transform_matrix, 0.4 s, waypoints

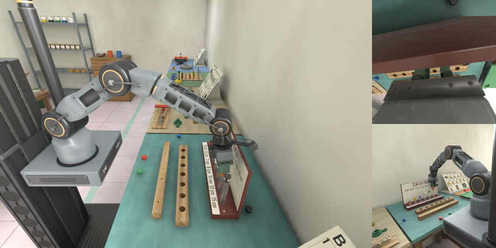R 653 -121 938, 17 0 -99, -2 -100 0, 23. Base. Camera 496 -596 1388, 3 87 -50, 100 -2 2
matrix: 0.986 -0.016 0.168 0.653 -0.016 -1.000 -0.002 -0.121 0.168 -0.001 -0.986 0.938; gripper: 0.023
base: 0.000 0.000 0.000

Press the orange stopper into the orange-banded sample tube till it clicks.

matrix: 0.986 -0.007 0.168 0.653 -0.007 -1.000 0.000 -0.121 0.168 -0.001 -0.986 0.918; gripper: 0.000
